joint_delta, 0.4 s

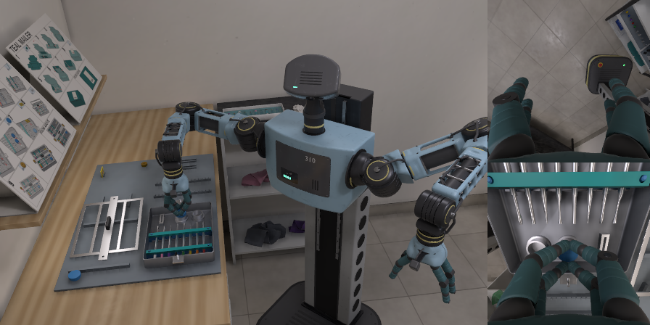R joints 69 91 -61 132 95 -95 86, 342 -332 57, 1 0 -100, 70 -71 0, 0, tips 19 -5 131, 19 8 131, -19 5 131, -19 -7 131. L joints 50 134 -47 132 117 -80 96, 251 441 111, 0 0 -100, 0 -100 0, 112, tips 19 66 131, 19 -66 131, -19 -66 131, -19 66 131. Torso joints 603. Base. Camera 1140 688 980, -64 -57 -51, -64 77 -6

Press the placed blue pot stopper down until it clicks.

R483500486500481519500500t500511495i500483492m500483491r500516492 L498498504499501498503500 B500500500
